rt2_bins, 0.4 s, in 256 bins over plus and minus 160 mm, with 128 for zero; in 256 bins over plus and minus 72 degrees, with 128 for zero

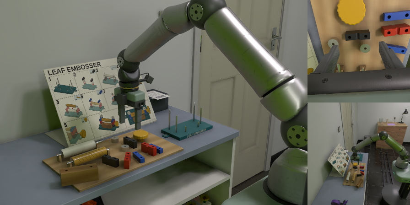R 642 50 99, 0 0 -100, -100 -7 0, 72. Base. Camera -312 778 576, 71 -63 -32, -66 -75 0

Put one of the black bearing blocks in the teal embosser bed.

0 130 126 105 128 128 126 88 128 128 128
